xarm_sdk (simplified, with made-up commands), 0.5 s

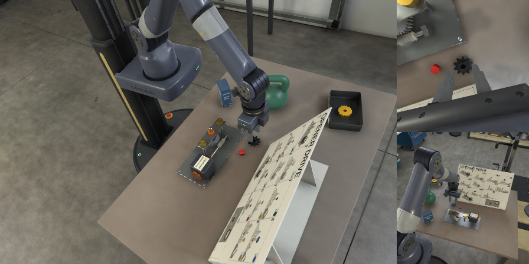R 527 -145 786, -1 0 -100, 14 99 -1, 36. Base. Camera 754 -677 1541, -42 48 -77, 86 48 -17
arm.set_servo_cartesian([526.9, -145.4, 786.4, -179.7, -0.3, 171.8])
arm.set_gripper_position(280)
base.move(0.0, 0.0, 0.0)

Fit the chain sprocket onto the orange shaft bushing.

arm.set_servo_cartesian([527.7, -145.3, 774.7, -179.6, 0.3, 174.1])
base.move(0.1, 0.0, 0.0)
